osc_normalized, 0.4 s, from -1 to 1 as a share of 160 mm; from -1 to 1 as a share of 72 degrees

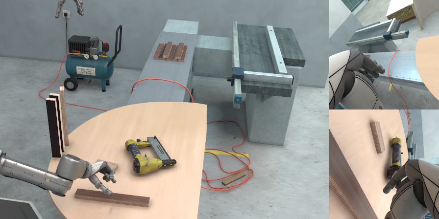R 345 -738 938, 47 -44 -77, 69 72 1, 37, tips 13 14 134, 16 88 135, 7 47 80, -11 43 72. L 544 -28 1415, 0 0 -100, -100 0 0, 104, tips 9 10 133, 25 -112 135, 6 -113 135, -11 -113 131. Camera -252 -1803 1986, 54 68 -49, 80 -60 4

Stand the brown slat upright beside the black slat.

[0.001, 0.001, -0.022, 0.000, 0.000, 0.000, 0.28, 0.000, 0.000, 0.000, 0.000, 0.000, 0.000, 0.000, 0.000, 0.000, 0.000, 0.000, 0.000, 0.001, 0.002, 0.000, 0.000, 0.000, 0.000, -1.00, 0.000, 0.000, 0.000, 0.000, 0.000, 0.000, 0.000, 0.000, 0.000, 0.000, 0.000, 0.000]
